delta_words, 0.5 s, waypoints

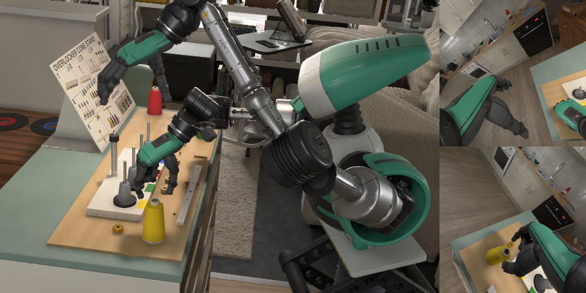R -98 634 1084, 1 100 -1, -92 0 -38, 33, tips 15 14 124, 15 80 126, 6 44 74, -10 40 66, -21 39 60. L -131 376 997, 0 100 0, 99 0 15, 96, tips 15 12 123, 21 -106 124, 4 -106 125, -13 -107 122, -28 -104 102. Base. Camera 1627, 3 43 90, 100 -8 0

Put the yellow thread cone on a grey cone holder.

R down 34 tipaway 0 open 1t500500500i500500500m500500500r500500499l500500500 L right 0 tipaway 0 B500500500
